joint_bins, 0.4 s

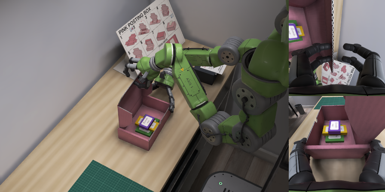R joints 4 12 40 13 93 -102 7, 519 -6 51, -6 88 -47, 100 7 0, 126, tips 19 -80 143, 18 81 141, -18 82 141, -18 -81 142. L joints -21 -10 46 95 20 -111 -125, 581 82 271, 67 4 -74, 74 5 67, 28, tips 18 22 131, 18 -22 131, -18 -22 131, -18 21 131. Torso joints 783. Base. Camera 13 943 1287, 34 -58 -74, -86 -51 0

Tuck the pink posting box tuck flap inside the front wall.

128 130 117 138 128 127 130 255 128 128 128 128 128 127 128 128 128 128 129 127 141 174 146 71 188 59 161 90 128 138 128 128 122 128 128 118 128 128 137 128 131 128 128 128
